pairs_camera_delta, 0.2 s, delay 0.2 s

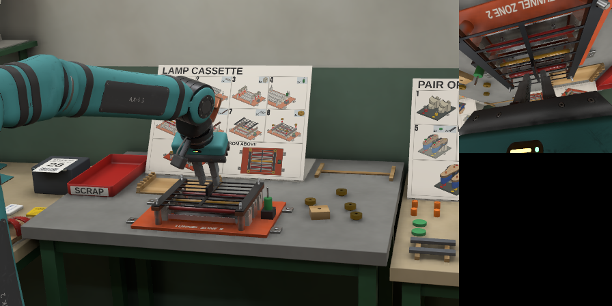R -45 56 1626, 16 72 68, -97 -3 26, 21. Camera 598, -4 -96 -28

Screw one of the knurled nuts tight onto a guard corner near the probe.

position x=+58 y=-66 z=-4 rotation rx=-10.2 ry=-31.9 rz=-9.8 grip=+6
